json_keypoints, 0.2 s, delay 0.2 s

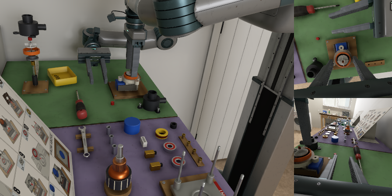R 602 -173 58, 0 94 -34, 100 0 0, 40. L 474 -182 92, 0 0 -100, 0 -100 0, 68. Base. Camera 734 712 484, -31 -82 -48, -95 30 10
{"right": {"points": [602.6, -286.0, 98.7, 572.1, -173.2, 58.0, 632.4, -173.0, 58.1]}, "left": {"points": [474.8, -182.0, 211.8, 474.4, -226.3, 91.9, 474.4, -138.4, 91.6]}, "base": [0.0, 0.0, 0.000]}

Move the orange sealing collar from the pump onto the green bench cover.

{"right": {"points": [602.5, -286.1, 98.8, 572.0, -173.3, 58.1, 632.3, -173.1, 58.1]}, "left": {"points": [474.8, -181.8, 196.2, 474.8, -226.3, 76.4, 474.8, -138.4, 76.0]}, "base": [0.1, -0.1, 0.000]}
